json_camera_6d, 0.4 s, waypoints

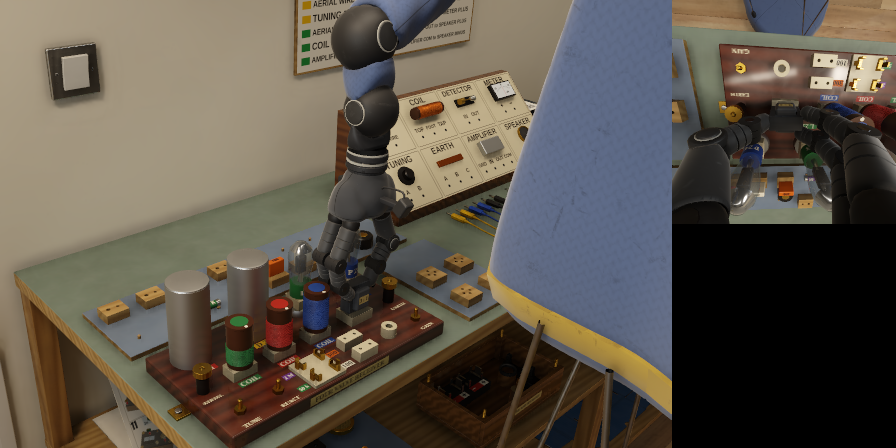R 31 84 1140, -7 92 39, -74 22 -64, 33, tips 0 -28 176, 15 31 177, -15 26 177. Base. Camera 670, 4 -89 -44
{"arm": {"position": [0.031, 0.084, 1.140], "rotation": [0.669, 0.331, -0.666, -0.740, 0.215, -0.637], "gripper": 0.033, "thumb": [0.000, -0.028, 0.176], "index": [0.015, 0.031, 0.177], "middle": [-0.015, 0.026, 0.177]}, "base": [0.000, 0.000, 0.000]}

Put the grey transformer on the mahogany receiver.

{"arm": {"position": [0.030, 0.083, 1.142], "rotation": [0.668, 0.333, -0.665, -0.740, 0.210, -0.639], "gripper": 0.019, "thumb": [0.000, 0.008, 0.161], "index": [0.015, -0.004, 0.163], "middle": [-0.015, 0.001, 0.168]}, "base": [0.000, 0.000, 0.000]}
